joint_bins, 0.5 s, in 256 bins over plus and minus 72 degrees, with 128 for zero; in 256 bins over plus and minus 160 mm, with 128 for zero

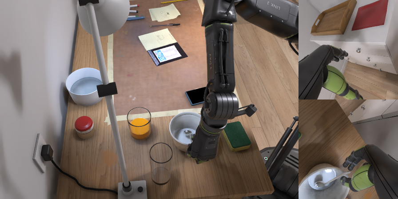R joints -45 131 25 111 95 -54 -8, 415 -356 89, -20 -59 -78, 55 59 -58, 21, tips 15 29 125, 24 65 126, 6 65 126, -10 40 66, -21 39 60. L joints 123 11 -90 86 86 -89 75, 491 -35 352, 0 0 -100, -100 0 0, 96, tips 15 12 123, 21 -106 124, 4 -106 125, -13 -107 122, -28 -104 102. Torso joints 317. Camera 842 -156 846, -48 -43 -76, -64 76 -2

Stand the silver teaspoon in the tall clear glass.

128 128 128 128 128 128 128 56 128 128 128 128 128 128 128 128 128 128 128 128 128 128 128 128 128 128 128 128 128 128 255 128 128 128 128 128 128 128 128 128 128 128 128 128 128 128 128
